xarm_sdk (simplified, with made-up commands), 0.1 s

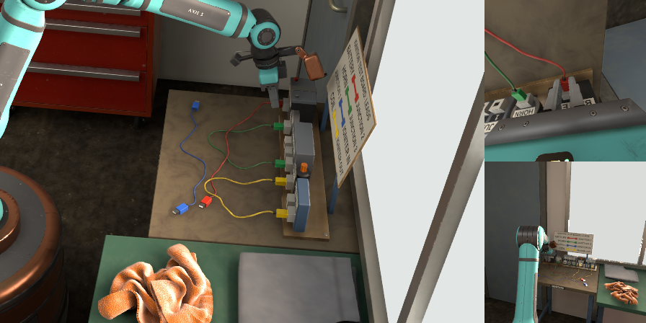R 850 213 54, 28 0 -96, 1 100 0, 15. Camera 672 -1550 1312, 5 77 -64, 100 2 10
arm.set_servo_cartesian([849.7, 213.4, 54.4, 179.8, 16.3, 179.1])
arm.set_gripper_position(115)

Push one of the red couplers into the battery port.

arm.set_servo_cartesian([860.3, 213.0, 54.2, 179.7, 18.0, 179.1])
arm.set_gripper_position(0)
